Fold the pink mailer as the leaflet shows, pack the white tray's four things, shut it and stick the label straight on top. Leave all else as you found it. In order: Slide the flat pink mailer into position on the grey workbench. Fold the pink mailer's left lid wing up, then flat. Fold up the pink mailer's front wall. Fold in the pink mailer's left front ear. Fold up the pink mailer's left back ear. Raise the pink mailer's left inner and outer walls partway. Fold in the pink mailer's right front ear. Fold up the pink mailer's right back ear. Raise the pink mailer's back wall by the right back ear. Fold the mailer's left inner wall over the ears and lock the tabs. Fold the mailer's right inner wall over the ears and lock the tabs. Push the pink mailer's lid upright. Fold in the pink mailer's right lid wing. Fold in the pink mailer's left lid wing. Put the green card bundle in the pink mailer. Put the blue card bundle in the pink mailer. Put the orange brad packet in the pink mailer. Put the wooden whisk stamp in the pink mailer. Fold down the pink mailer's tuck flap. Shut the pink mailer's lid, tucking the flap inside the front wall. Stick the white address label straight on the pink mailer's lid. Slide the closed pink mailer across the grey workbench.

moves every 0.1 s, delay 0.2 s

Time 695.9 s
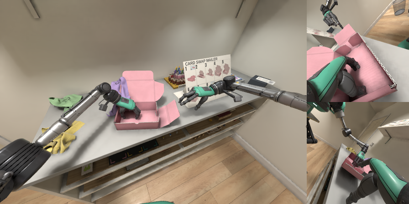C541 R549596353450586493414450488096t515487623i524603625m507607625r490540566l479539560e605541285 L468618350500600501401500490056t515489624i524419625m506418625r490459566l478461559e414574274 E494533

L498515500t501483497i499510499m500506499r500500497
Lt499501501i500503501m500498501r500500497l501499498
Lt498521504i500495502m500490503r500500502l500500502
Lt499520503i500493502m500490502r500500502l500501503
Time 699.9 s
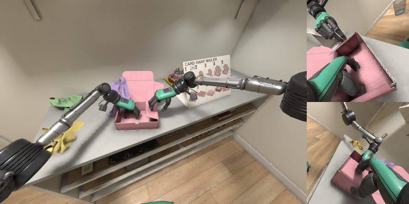C541 R504600350478597497404477486046t515516624i523578625m506575625r490540566l478539560e588532298 L468619352501600501401501490049t515484624i524419626m506420625r491460566l479461560e414574275 E494533

R488511505502500483500e470482510 Lt502497500
R490510503502500481500m499502501
R493510502503500480500 Lt502498500
R496511502503500479500m500500501e470487505
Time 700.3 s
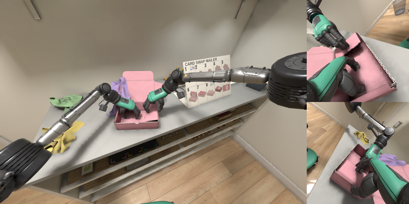C541 R500605351501600500401501487049t515515624i523578625m506579625r490540566l478539560e576525302 L468619351500600501401500490050t515484624i524419625m506420625r491460566l479461560e414574275 E494533

R497513502503500479500t500504500i500499500m500499500e472496505 Lt502498500
R497514502502500480500t501510499i500496500m500496499r500500498l501500498e473501504 Lt503499500i500500501
R498511502502500486500t501517497i500493499m500493498r500500497l501500497e480502503
R499506501501500493500t501515498r500500497e492502501 Lt503499500
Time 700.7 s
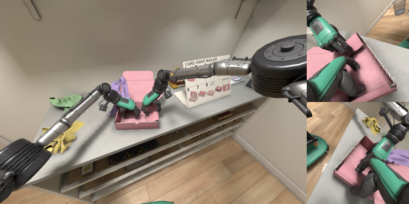C541 R500608352530595504405530487047t515515624i524577625m506578625r490540566l479539560e564521304 L468619351501600501401501490050t515485624i524420625m506420625r491460566l479461560e414574275 E494533

Rt500511499i499497500m500499500r500500497l501500497 Lt502499501
R498502501t500506500i500500501m500503501r500500497 Li500499500
Rt500503500i500501500m500504501r500500497l501500498 Lt503499501m500501500
Rt500502500i500502500r500500497l500501498
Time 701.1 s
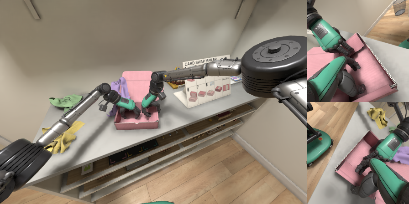C541 R501609352536593505408536488041t515518624i523574625m506574624r490540562l479539556e561522304 L468619351501600501401501490051t515486625i524421626m506419625r491460566l479461560e414574275 E494533

Rm500502500r500501498 Lt503500500
Rt500502499i500502500r500501500
Rt500502500m500501500l500500501 Li499498500
R500503501t500513498i500496499m500496499r500500502 Lt503500500
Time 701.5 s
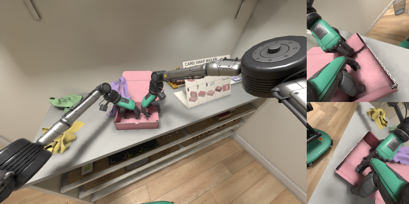C541 R500609352536593505408536488046t515515624i523576625m506577625r490541559l479540554e561522304 L468619351500600501401500490051t515486624i524421625m506419625r491460566l479461560e414574275 E494533

R503504501499500501500t502529494i499488498m500488497r500500501 Lt503501500
R505504501499500502500t504542486i498480496m500482495r500501498l500501499
R505505501t504539486l500501498
R503506500499500502500t504538484i499483495m500488496r500501497 Li500497500m500501500
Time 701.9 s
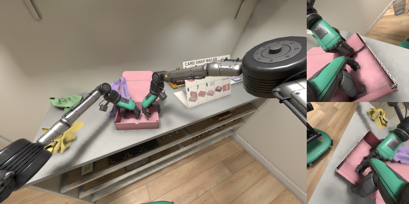C541 R502610352535594505407535488026t516525623i523568624m506565622r490541560l478540555e563522304 L468619351500600501401501490051t515486624i524421625m506420625r491460566l479461560e414574275 E494533

R501507500t504534485i499486496m499490497r500501498l500501498 Lt503500501
R501509499499499502500i499486496m499489497r499501498 Li500496501
R501511500498499504500t504534485i499486496m499488496
R500512500498500505500t504535484i499487496m500488496l500500499 Li500496501
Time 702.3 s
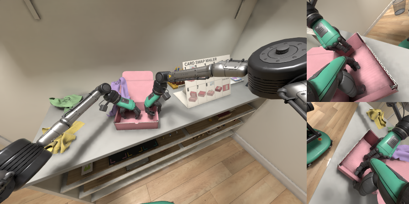C541 R504610352532595505406532488011t515533622i522559623m505559620r490542557l478542552e566523304 L468619352500600502401500490051t515486624i524420625m506420625r491460566l479461560e414574275 E494533

R499512500498500506500t504535483r500501499
R498511500498500505500t505535483i499489496m500492498 Lm500499500
R498511500 Lt504502500
hold
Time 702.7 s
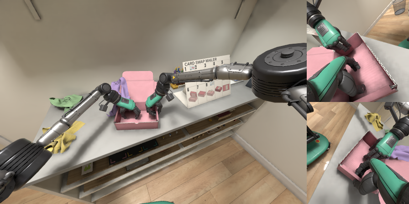C541 R504611353525597504404525488004t516535622i522554622m506554620r490543556l478542551e570525304 L468619352500600502401500490050t514486624i523420625m506420625r491460566l479461560e414574275 E494533

hold
R499510501498501506500
R501509502498503512500 Li500495500
R502509502497502515500 Lt504503501
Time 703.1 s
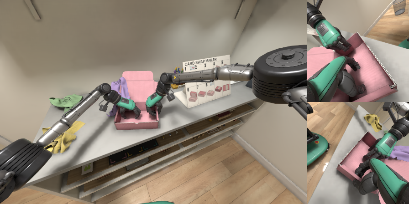C541 R504611353521598503403522489004t516535622i523554622m506553620r490543556l478542551e571526304 L468619352501600501401501490051t515486624i523420625m506420625r491460566l479461560e414574275 E494533

R503510502497501515500
R503510502498500514500 Li501495501
R503511502498500513500
R501511501498500509500
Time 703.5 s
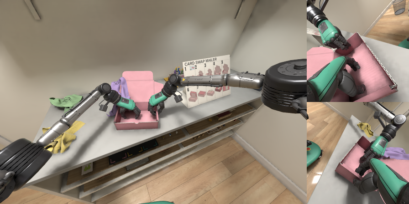C541 R505611353501600501400501490003t517537622i523556623m506555621r490543556l478542551e580532301 L468619352500600502401500490051t515486624i523420625m506419625r491460566l479461560e414574275 E494533

R500511501 Li501495501
Lt505504501i501494501
hold
Rt503528486i497488495
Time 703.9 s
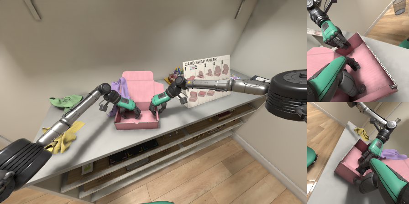C541 R505611353493600500401493491003t517539621i524557624m506557622r490543556l478542551e583535300 L468619352500600502401501490051t515486625i524420626m506419625r491460566l479461560e414574275 E494533

R498513502t502522490i498491496m500493497 Li500494500
R498515502t501518492i498493497m500495498 Lt504505500
R498517502t501515494i499494498m500497499 Li500493500
R498518502t501513495i499495498 Li501493500
R498517502t501512496m500498499
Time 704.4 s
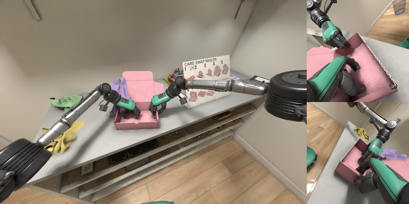C541 R505612353493600500401493491004t517539621i523558623m506558622r490543556l478542551e583536301 L468619352500600502401500490051t515486625i523421625m506419625r491460566l479461560e414574275 E494533

R498514501t500511497i500496499 Lt504505500
R499514501t500510497i500497499m500499500 Lt504505500
R499515501 Li501493500
Rt500510497
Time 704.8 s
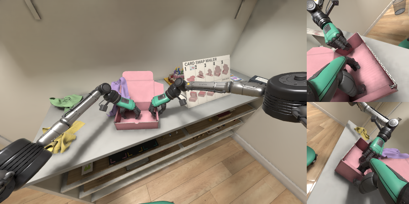C541 R505613353493600500401493491005t517537622i523557623m506558622r490544555l478542551e583537301 L468619352500600502401500490052t515486624i523420625m506419625r491460566l479461560e414574275 E494533

Ri499498500
hold
Rt500510497
hold
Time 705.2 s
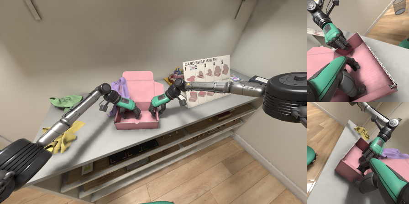C541 R505613353493600501401493490006t517537622i523557624m506557622r490544555l478542551e583537301 L468619352500600502401500490052t516487624i524420625m506419625r491460566l479461560e414574275 E494533

Li501493501
Rt500513496i500497499 Lt503505501
R500515500t500516494i500495498m499497499 Lm500500501
R501516500
R501517500t501519493i499493497m500495498
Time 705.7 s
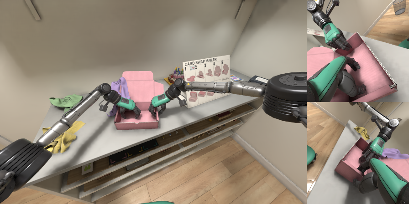C541 R505613353493600501401493490005t517537622i523557624m506557622r490544555l478542551e583537301 L468619352500600502401501490052t516487624i524420625m506419625r491460566l479461560e414574275 E494533

R502518500i499493498 Lt502505501
hold
Lt502505500m500500499
hold
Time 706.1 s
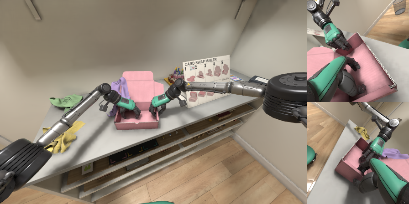C541 R505614354493600502401493490004t517537622i523557624m506557622r490544555l478542551e583537301 L468619352500600502401500490053t515487625i524419626m506419626r491460566l479461560e414574275 E494533

hold
R500518499497500499500t500516495i499494498m499496499
R500518499497500498500t500512496i499496499m499498500 Li501495500m500500501
R499518499497500497500t499510497i499497499m500499500
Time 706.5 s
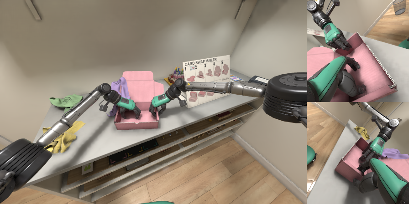C541 R505614354493600502401493490004t517537622i523557624m506557623r490544555l478542551e583537301 L468619352501600502401501490053t515487624i524419626m506420625r491460566l479461560e414574275 E494533

R499519499497500497500t499508498i499498499 Lt502504500
Rt499507498i500499499m500501500
Rt499507498
Rt499507498
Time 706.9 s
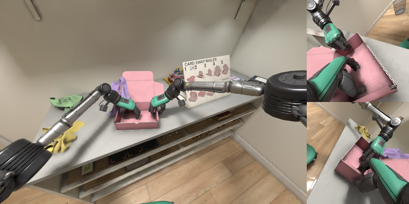C541 R505614354495600502401495491006t517535623i523556624m506557623r490543554l478542551e582536301 L468619352501600502401501490053t515487624i524419625m506419625r491460566l479461560e414574275 E494533

Rt499506498 Li501495500
Ri500500501m500501501
Li501496500
Lt501503501
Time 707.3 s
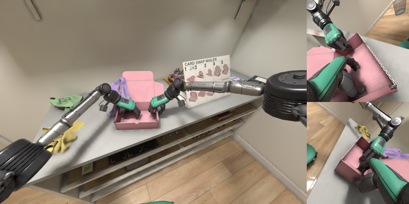C541 R505614354495600503401496491008t517535623i523557624m506558623r490543554l478542551e582536301 L468619352501600502401501490053t515487624i524419625m506419625r491460566l479461560e414575275 E494533

Rt499506499
R501516500
R501512499 Lm501500500
R501507499 Li501497501
